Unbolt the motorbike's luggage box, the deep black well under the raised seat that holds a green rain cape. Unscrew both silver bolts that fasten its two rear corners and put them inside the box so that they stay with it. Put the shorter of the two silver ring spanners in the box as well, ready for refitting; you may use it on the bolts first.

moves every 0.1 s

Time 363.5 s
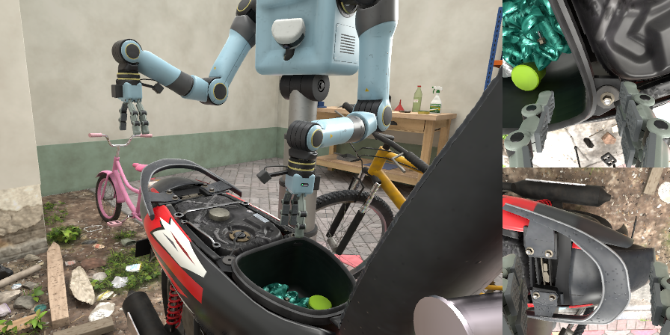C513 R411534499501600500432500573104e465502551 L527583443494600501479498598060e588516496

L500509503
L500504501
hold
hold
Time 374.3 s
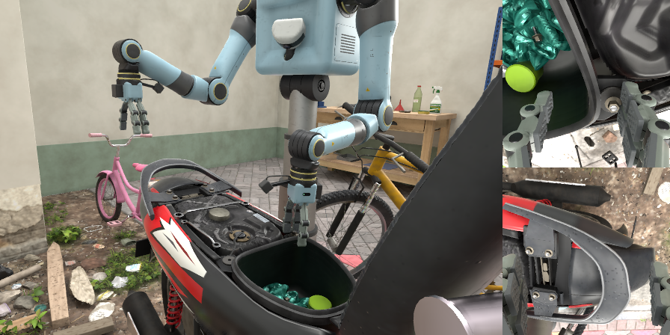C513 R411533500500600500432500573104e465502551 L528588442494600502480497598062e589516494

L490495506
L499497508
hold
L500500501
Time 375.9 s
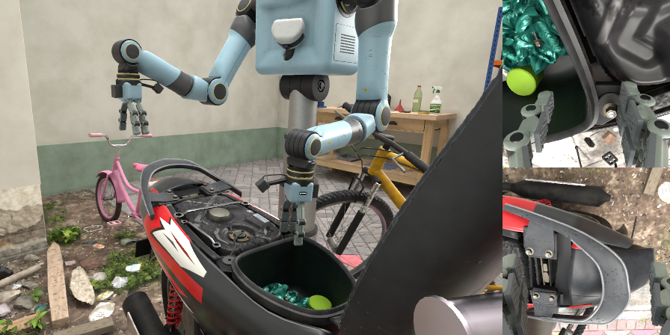C513 R411534499501600500432500573104e465502551 L527587442495600502480497598060e587516494

L520497511
L539501511
L530504503
L509504496
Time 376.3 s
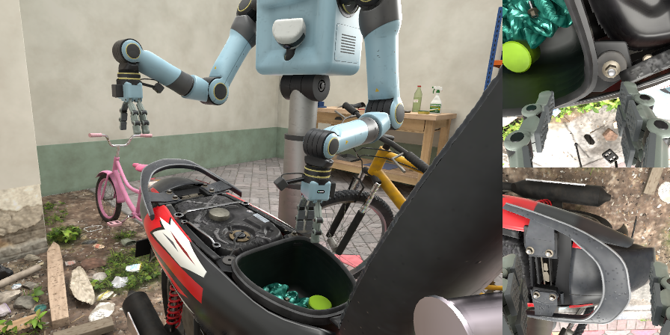C513 R411533500500600500432500573104e465502551 L538587445494600501479498598060e598515498

L491502490
L481500488
L474498489
L470498489
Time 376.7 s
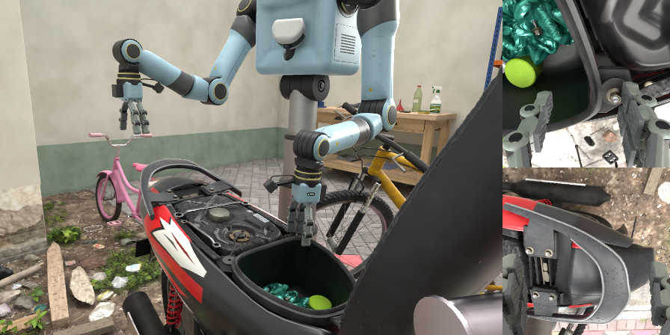C513 R411533500500600500432501573104e465502551 L530588442495600502480497598062e592516494

L480496498
L494495507
L521498512
L539501511
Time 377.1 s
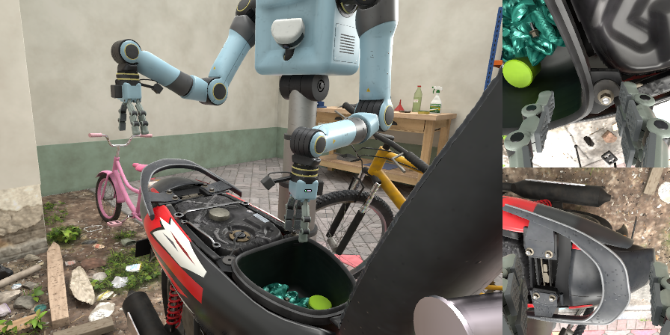C513 R411534499501600500432501573104e465502551 L533587445495600501479498598060e591516497

L530503503
L509504496
L491503490
L481500488
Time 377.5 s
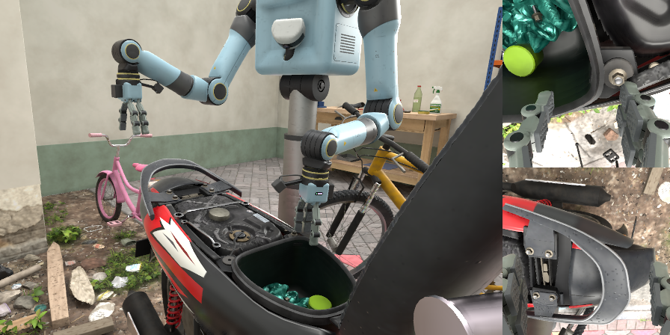C513 R411533500501600500432501573104e465502551 L536588444495600502480497598062e597515496

L473498489
L469498489
L479496498
L494495507
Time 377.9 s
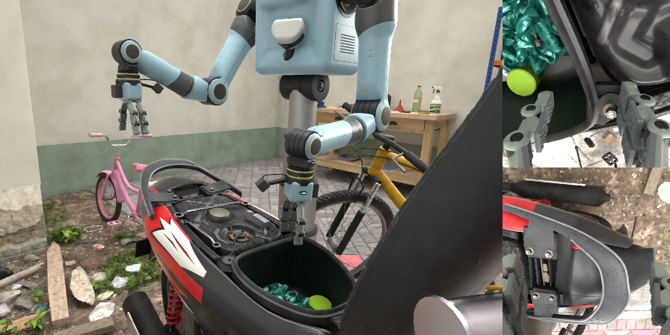C513 R411534499501600500432500573104e465502551 L527587442495600502480497598060e587516494

L521498512
L539501511
L530503503
L509504496
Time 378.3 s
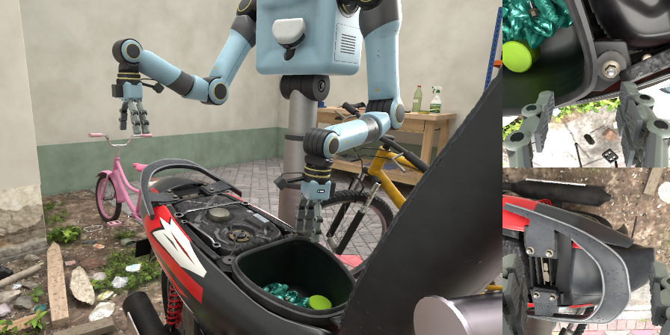C513 R411533500500600500432500573104e465502551 L538587445494600501479498598060e598515498

L491503490
L481500488
L474499489
L471498490499499500500
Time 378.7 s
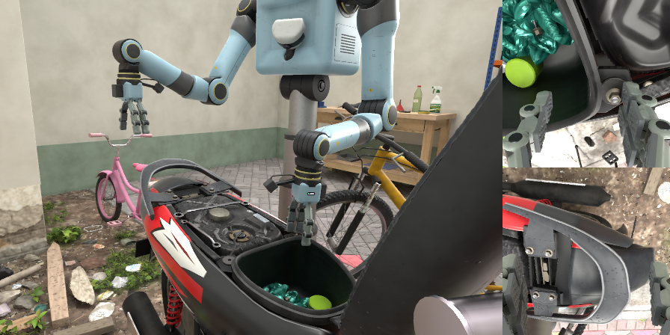C513 R411533500500600500432501573104e465502551 L530588442495600502480497598063e592516494

L480496498
L493495507
L520498512
L539501510
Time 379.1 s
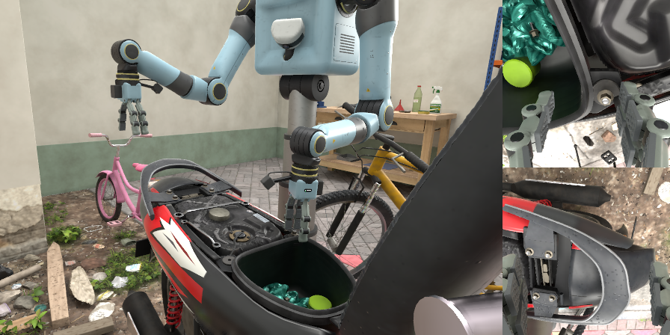C513 R411534499501600500432501573104e465502551 L533586445495600501479497598060e591516497

L530503503
L509504496
L491503490
L481500488
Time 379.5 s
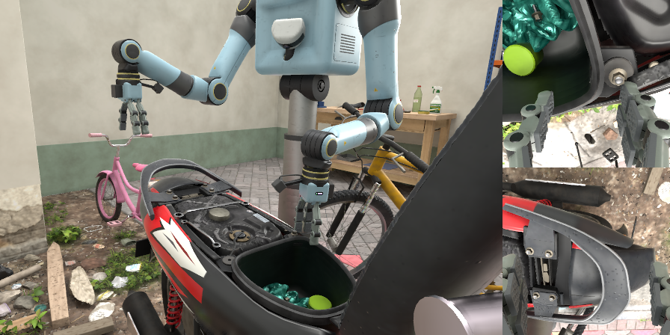C513 R411534499501600500432501573104e465502551 L537588444495600502479497598061e597515496

L473498489
L467498489
L479496498
L494495507
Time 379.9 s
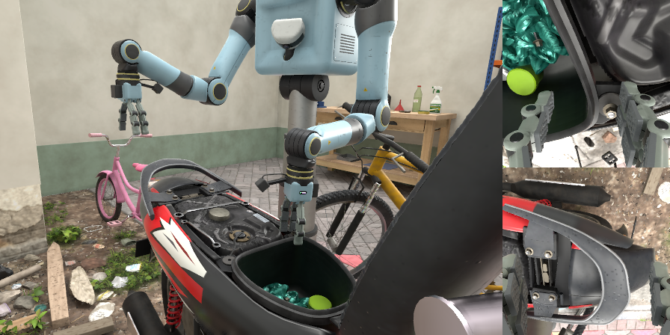C513 R410534499501600500432501573104e465502551 L527587442495600502480497598060e587516494

L520498512
L539501511
L530503503
L509504496
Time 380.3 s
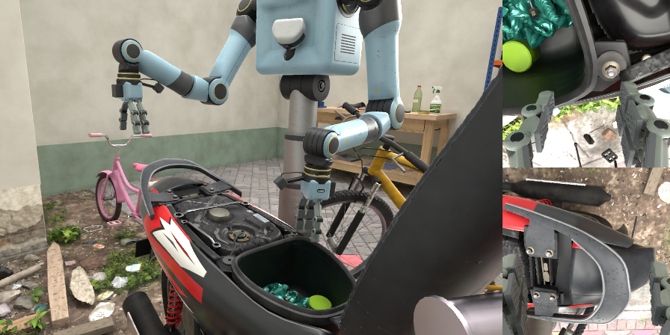C513 R411533500500600500432500573104e465502551 L538587445494600501479498598060e598515498

L491503490
L481500488
L474499489
L470498490
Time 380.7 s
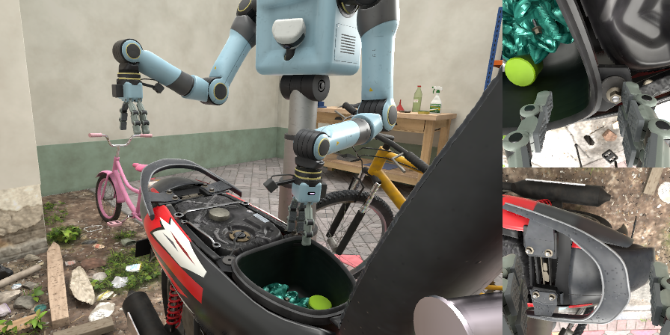C513 R411533500500600500432500573104e465502551 L530587442495600503480496598062e592516494

L479496498
L495495507
L521498512
L539501511
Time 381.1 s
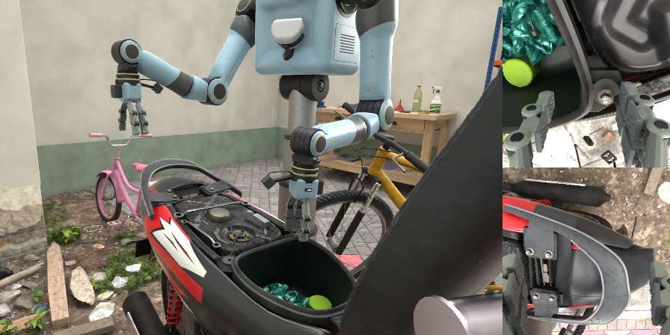C513 R411534499501600500432501573104e465502551 L530586444495600502479497598060e591516497

L529503503
L509504496
L491503490
L481500488
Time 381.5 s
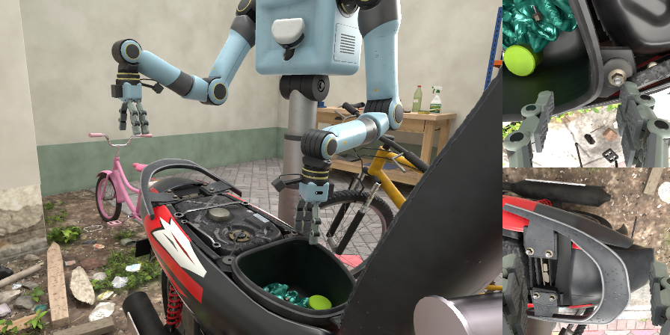C513 R411534499501600500432501573104e465502551 L536587444495600502479497598061e597515496

L474499489
L470498490
L481496498
L490495506
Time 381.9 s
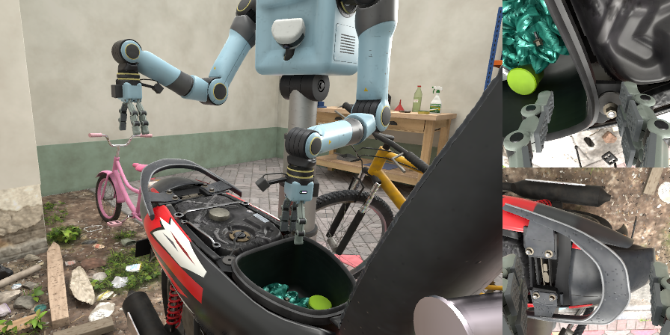C513 R411534499501600500432500573104e465502551 L527586442495600502480497598060e587516494

L498496508
hold
hold
hold
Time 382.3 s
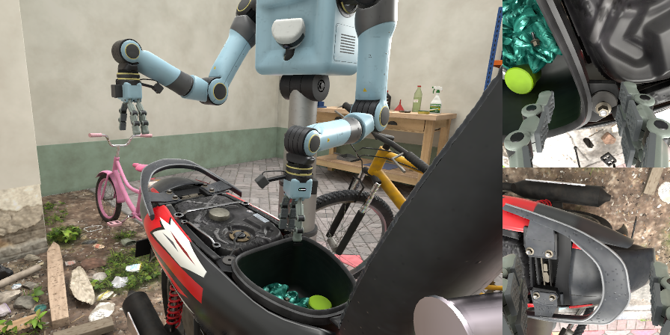C513 R411533499501600500432501573104e465502551 L527586444494600501479498598060e587516497

hold
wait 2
L501500502
hold
hold
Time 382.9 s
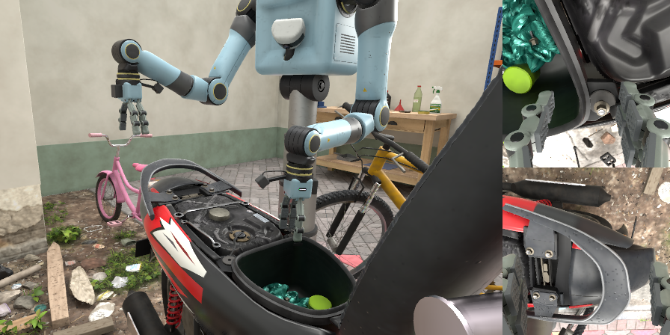C513 R411534499501600500432501573104e465502551 L527586444494600501479497598060e588516497

hold
L521501503
L540502505
L532503501
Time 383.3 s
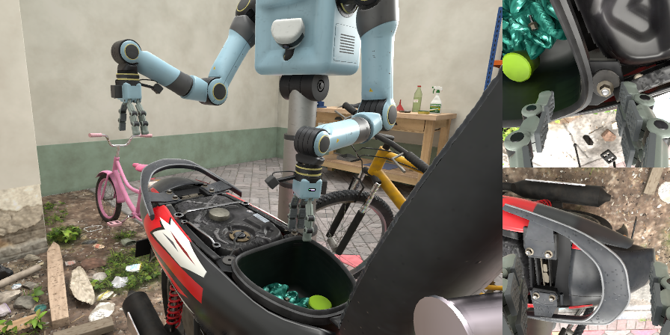C513 R411534499501600500432501573104e465502551 L535586445494600501479498598060e596515498

L510503495
L491502490
L480500488
L473498489
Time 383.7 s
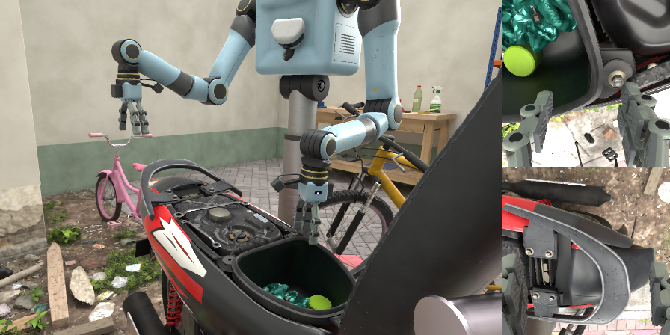C513 R411533500501600500432501573104e465502551 L535587443495600503480496598063e595515495

L470498489
L480496498
L495495507
L521497512
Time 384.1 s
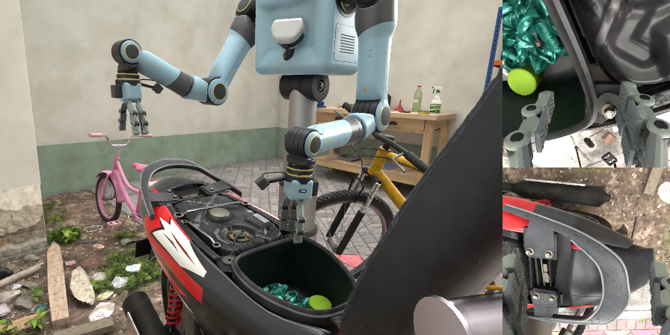C513 R411534499501600500432500573104e465502551 L527586443495600502480497598060e588516496

L539501511
L529503503
L509504495
L491503490
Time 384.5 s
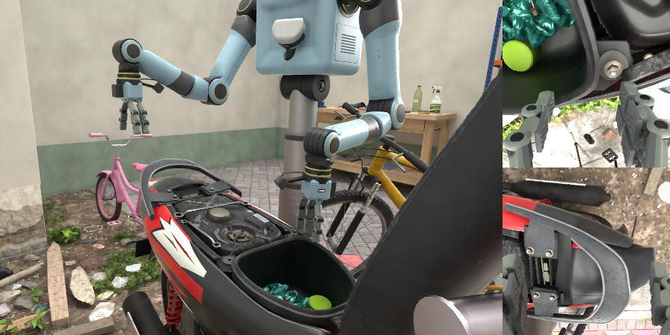C513 R411533500500600500432500573104e465502551 L538587444494600501479498598060e599515497

L481500488
L473498489
L471498490
L480496498
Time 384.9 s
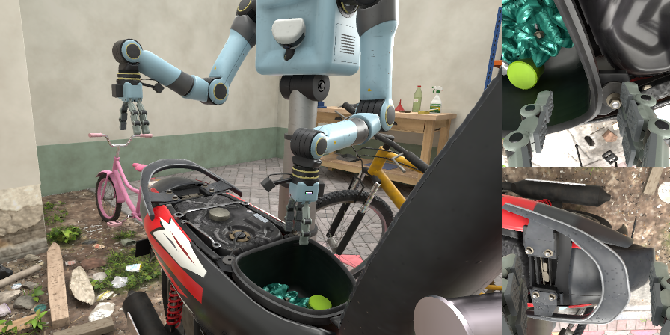C513 R411533500500600500432501573104e465502551 L529587442495600503480496598063e589516494

L495495507
L520497511
L539501510
L530503503
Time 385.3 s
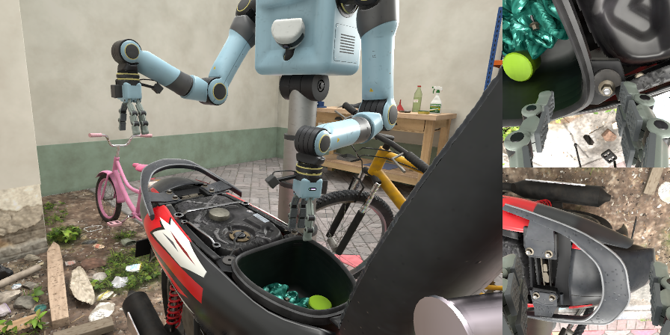C513 R411534500501600500432501573104e465502551 L535586445495600501479498598060e596515498

L509504496
L490503491
L480500488
L473498489
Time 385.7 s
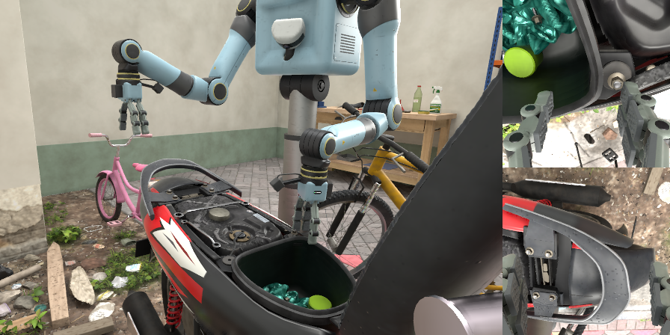C513 R411533500501600500432501573104e465502551 L536587443495600502480497598062e595515495

L471498490
L481496498
L495495507
L521497512
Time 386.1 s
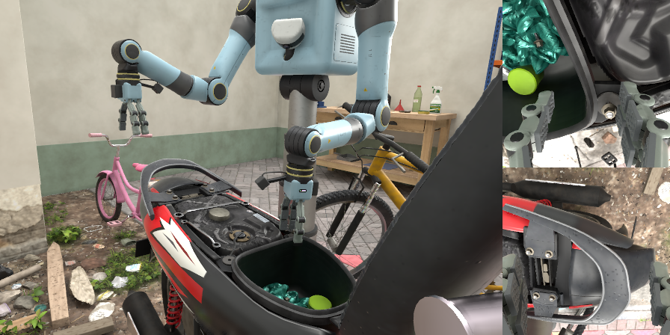C513 R411534499501600500432500573104e465502551 L527586443495600502480497598060e588516496

L539501511
L530503503
L509504495
L491503490
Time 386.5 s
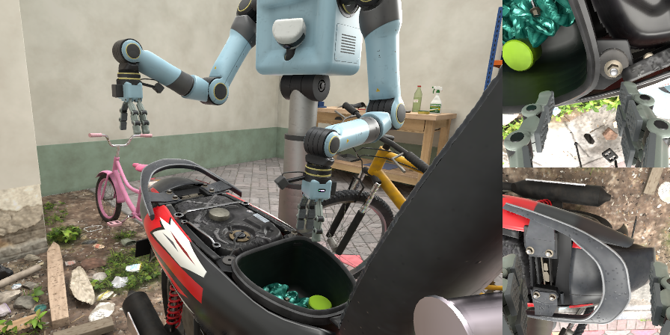C513 R411533500500600500432500573104e465502551 L538587444494600501479498598060e599515497

L481500488
L473498489
L470498490
L480496498
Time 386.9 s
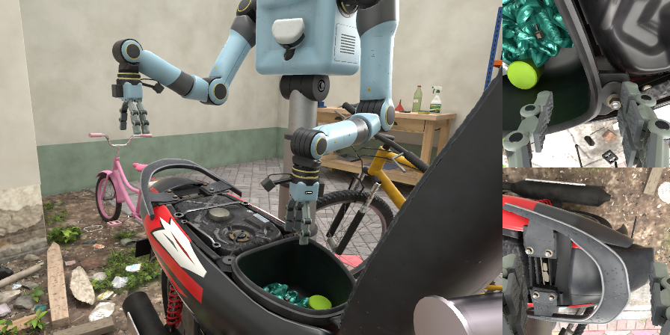C513 R411533500500600500432501573104e465502551 L530587442495600503480496598062e589516494

L495495507
L521497512
L539501511
L529503503
